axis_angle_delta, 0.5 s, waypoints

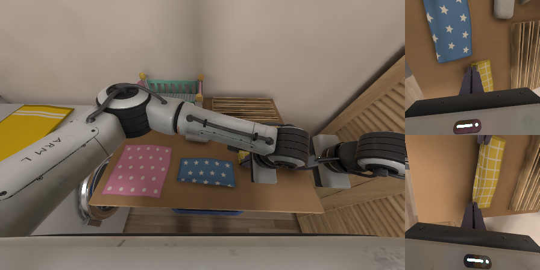R 355 -323 15, 34 -2 -94, 94 -5 34, 3. L 366 -156 15, 34 -1 -94, 94 -5 34, 3. Base. Head 0 52. Camera 145 0 464, 62 0 -79, 0 -100 0

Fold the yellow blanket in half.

right position: -0.1 -0.1 0.1; rotation: 0.13 -0.98 -0.14 0.2; gripper: 1.6
left position: 0.0 0.0 0.0; rotation: -1.00 -0.01 -0.02 0.5; gripper: 1.6
